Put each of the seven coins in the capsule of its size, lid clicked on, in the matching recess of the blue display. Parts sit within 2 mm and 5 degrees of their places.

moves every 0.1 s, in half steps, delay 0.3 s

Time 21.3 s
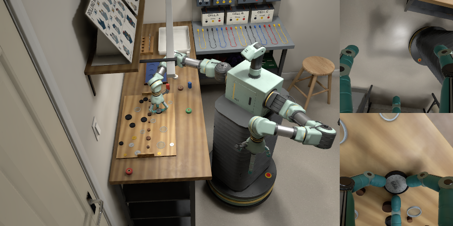C545 R455859614500600500519500402039t500471633i524513633m476513633e485799678 L579812471500600500434500575142t500582647i571459647m429459647e648765463

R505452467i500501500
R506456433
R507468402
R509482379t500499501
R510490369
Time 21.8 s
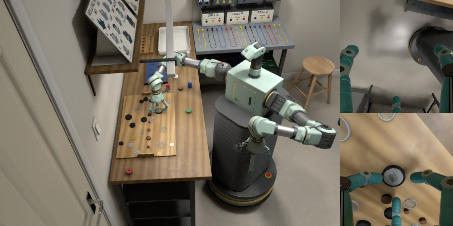C545 R455855612500600500520500402056t500465637i531518638m469518638e484798676 L579812471500600500434500575142t500582647i571459647m429459647e648765463

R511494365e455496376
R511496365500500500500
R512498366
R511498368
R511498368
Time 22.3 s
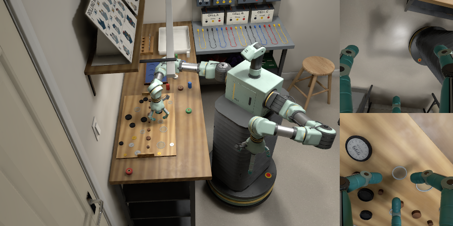C545 R457851587500600500519500402056t500464638i531518638m469518638e475797657 L579812471500600500434500576142t500582647i571459647m429459647e648765463

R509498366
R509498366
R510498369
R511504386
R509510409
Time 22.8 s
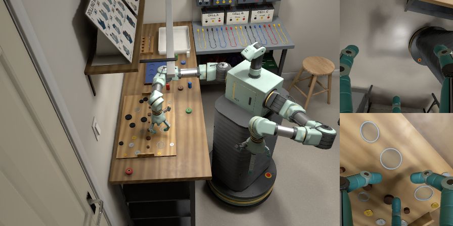C545 R458851560500600501519500402056t500464638i531518638m469518638e471797632 L579812471500600500434500575142t500582647i571459647m429459647e648765463

R505510443
R504506471
hold
hold
hold
